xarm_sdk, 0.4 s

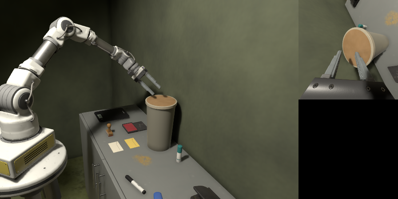R 558 -382 341, 2 -77 -64, -2 64 -77, 44. Camera -599 -723 783, 88 28 -38, 32 -95 3
arm.set_servo_cartesian([557.6, -382.4, 341.0, -129.9, -0.3, -178.5])
arm.set_gripper_position(463)

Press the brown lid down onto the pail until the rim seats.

arm.set_servo_cartesian([557.0, -363.3, 359.8, -129.9, -0.3, -179.0])
arm.set_gripper_position(846)
